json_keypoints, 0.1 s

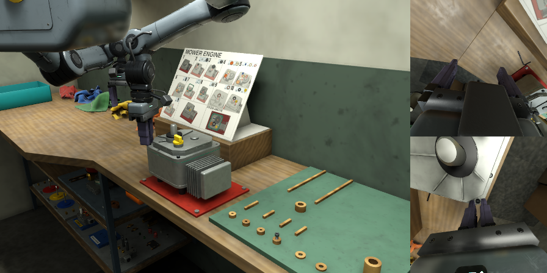R 377 33 146, -1 0 -100, -100 0 1, 13. L 590 229 193, 0 0 -100, 0 -100 0, 94. Base. Camera -513 -499 521, 88 34 -34, 34 -94 -4
{"right": {"points": [378.5, 32.7, 266.2, 394.1, 32.5, 146.1, 360.8, 32.7, 146.4]}, "left": {"points": [590.4, 229.3, 312.6, 590.3, 172.3, 192.6, 590.4, 286.3, 192.6]}, "base": [0.0, 0.0, 0.000]}

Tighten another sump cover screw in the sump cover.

{"right": {"points": [378.5, 32.7, 266.2, 399.0, 32.5, 146.0, 355.6, 32.7, 146.4]}, "left": {"points": [590.2, 229.4, 312.5, 590.1, 172.4, 192.5, 590.2, 286.4, 192.5]}, "base": [-0.1, -0.1, 0.000]}
